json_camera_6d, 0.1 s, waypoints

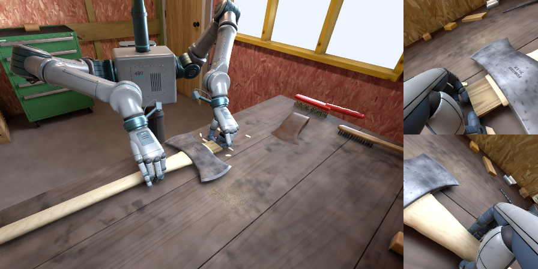R -131 107 632, -4 82 56, 61 47 -64, 36, tips 7 18 121, 19 69 123, 3 67 123, -13 67 119, -28 100 99. L 52 42 764, -26 87 43, -59 -49 64, 6, tips 18 -30 104, 18 -66 105, 7 -36 87, -8 -31 78, -18 -32 71. Camera 1437, 4 -82 -57
{"right": {"position": [-0.131, 0.107, 0.632], "rotation": [0.790, -0.317, 0.525, 0.611, 0.469, -0.637], "gripper": 0.036, "thumb": [0.007, 0.018, 0.121], "index": [0.019, 0.069, 0.123], "middle": [0.003, 0.067, 0.123], "ring": [-0.013, 0.067, 0.119], "little": [-0.028, 0.100, 0.099]}, "left": {"position": [0.052, 0.042, 0.764], "rotation": [-0.762, 0.089, -0.642, -0.595, -0.489, 0.638], "gripper": 0.006, "thumb": [0.018, -0.030, 0.104], "index": [0.018, -0.066, 0.105], "middle": [0.007, -0.036, 0.087], "ring": [-0.008, -0.031, 0.078], "little": [-0.018, -0.032, 0.071]}}

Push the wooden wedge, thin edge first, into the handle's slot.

{"right": {"position": [-0.130, 0.105, 0.633], "rotation": [0.779, -0.330, 0.533, 0.625, 0.465, -0.627], "gripper": 0.020, "thumb": [0.019, 0.060, 0.105], "index": [0.020, 0.044, 0.115], "middle": [0.004, 0.055, 0.119], "ring": [-0.012, 0.061, 0.117], "little": [-0.028, 0.100, 0.099]}, "left": {"position": [0.057, 0.038, 0.768], "rotation": [-0.756, 0.095, -0.648, -0.603, -0.489, 0.631], "gripper": 0.005, "thumb": [0.027, -0.030, 0.104], "index": [0.018, -0.066, 0.105], "middle": [0.007, -0.036, 0.086], "ring": [-0.008, -0.031, 0.077], "little": [-0.018, -0.033, 0.071]}}
